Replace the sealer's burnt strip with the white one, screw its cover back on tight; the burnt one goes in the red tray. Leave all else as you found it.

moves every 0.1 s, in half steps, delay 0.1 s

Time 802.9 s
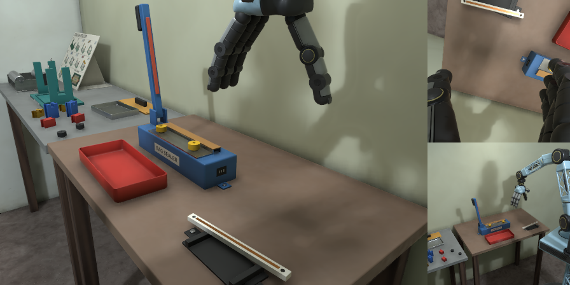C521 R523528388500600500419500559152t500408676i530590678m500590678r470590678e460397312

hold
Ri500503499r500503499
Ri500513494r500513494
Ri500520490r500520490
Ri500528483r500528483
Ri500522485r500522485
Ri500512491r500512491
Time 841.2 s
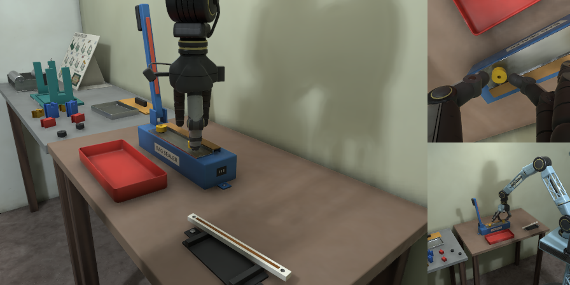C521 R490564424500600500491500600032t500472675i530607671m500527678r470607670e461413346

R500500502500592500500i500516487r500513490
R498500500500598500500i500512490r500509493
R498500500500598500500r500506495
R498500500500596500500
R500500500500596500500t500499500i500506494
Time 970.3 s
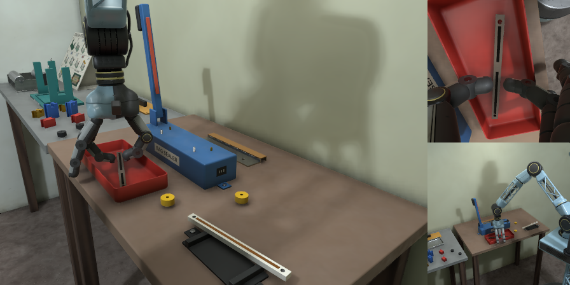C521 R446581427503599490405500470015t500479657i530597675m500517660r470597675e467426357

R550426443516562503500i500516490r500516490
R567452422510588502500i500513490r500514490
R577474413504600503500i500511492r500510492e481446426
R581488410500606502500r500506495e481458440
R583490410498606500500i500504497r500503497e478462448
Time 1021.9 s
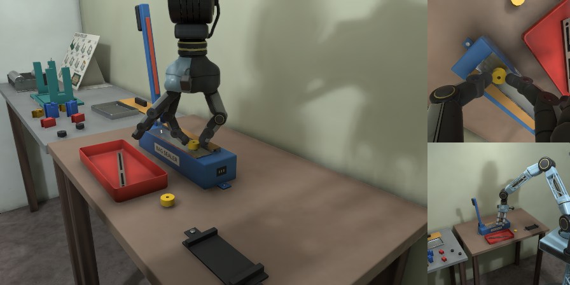C521 R490565424500600500403500523020t500477675i530619661m500521677r470619662e480420336

R502500500500600500500i500495504r500495504
R502500500500600500500
R502502500500600500500i500497502r500497502
R500502500500600500500
R500502500500600500500
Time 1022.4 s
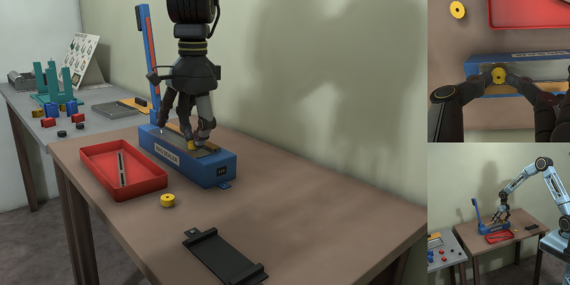C521 R490565424500600500456500590020t500478675i530614666m500521677r470614666e469416342

R500502498500600500500
R500502498500598500500
R500502498500598500500
R500502498500598500500
R500502498500600500500e466496521
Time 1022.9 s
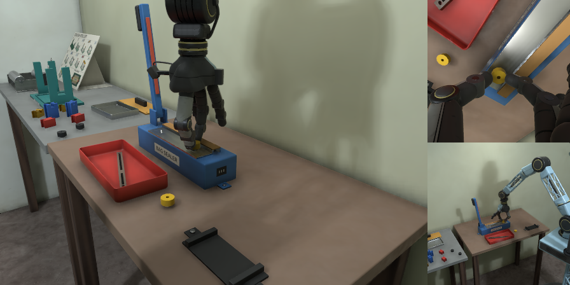C521 R490565424500600500533500594020t500478675i530613666m500521677r470613666e458413348

R500502498500600500500
R500502498500600500500
R498502498500598500500
R498502500500598500500
R498502500498600500500
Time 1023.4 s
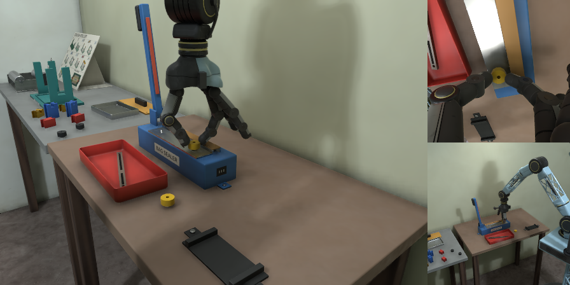C521 R490565424500600501596500526020t500478675i530613666m500520677r470613666e449412354

R498502500498600500500
R498502500500598500500
R498504498500598500500
R498504500500600500500
R498504500500600500500
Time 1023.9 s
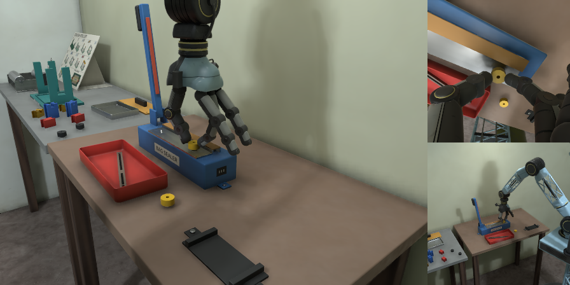C521 R490564424500600500582500442019t500477675i530613666m500520677r470613666e439413360

R498504500500598500500
R498502500500584502500m500497500
R498500500498548502500t500501500m500499500
R498498500498516500500t500499500m500501500
hold
